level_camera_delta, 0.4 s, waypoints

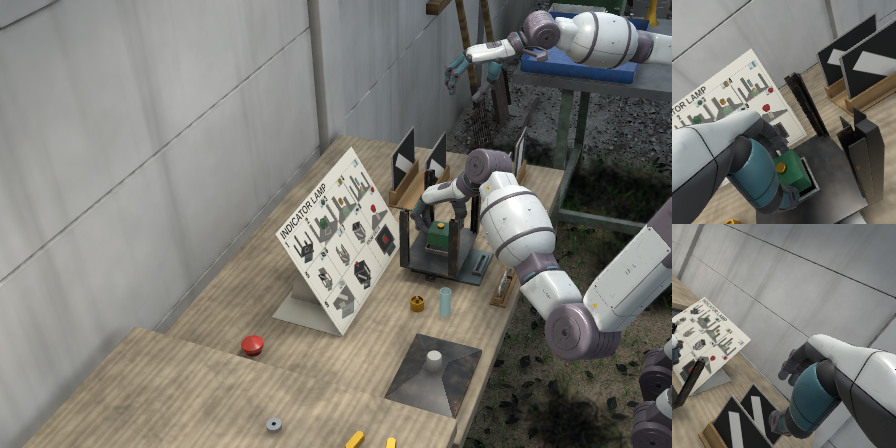R 295 933 1930, -43 90 -1, -90 -43 -1, 53, tips 22 22 153, 33 94 155, 9 95 154. L 197 1162 1615, -2 100 1, 91 2 -41, 50, tips 22 -21 153, 34 -92 154, 9 -92 154. Base. Camera 2029, -4 57 82, 100 6 0

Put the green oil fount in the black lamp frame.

R500500500500500500501t500500500i500500500m500500500 L500508500501501500486t502478496i499511498m500510497 B500500500
